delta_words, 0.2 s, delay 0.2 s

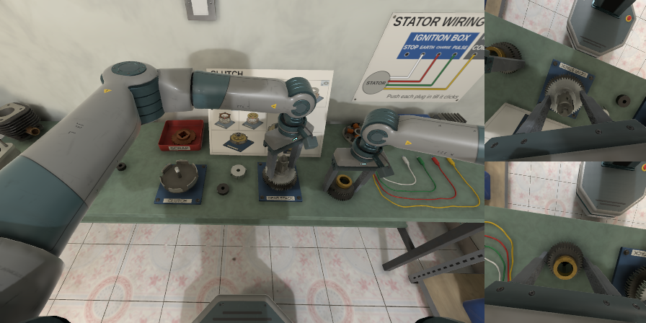R 324 586 377, 0 100 0, -100 0 2, 89. L 123 526 409, 0 100 0, -87 0 -49, 73. Base. Head 0 50. Camera 1360, 0 77 64, 100 0 0

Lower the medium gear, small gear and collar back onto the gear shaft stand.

R up 2 close 10 L up 9 near 1 tipaway 0 open 1 B500500500 E500499
